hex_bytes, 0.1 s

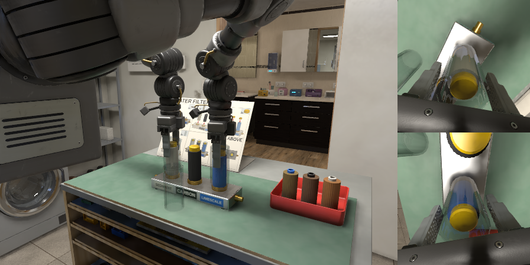R 60 262 756, 0 100 0, 28 0 96, 68. L -92 262 852, 0 100 0, 28 0 96, 68. Base. Camera 402, 0 23 97, 100 1 0

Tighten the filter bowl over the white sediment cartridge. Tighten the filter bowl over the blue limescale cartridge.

8008008007FE8025846148008008007FF80259B622800800800
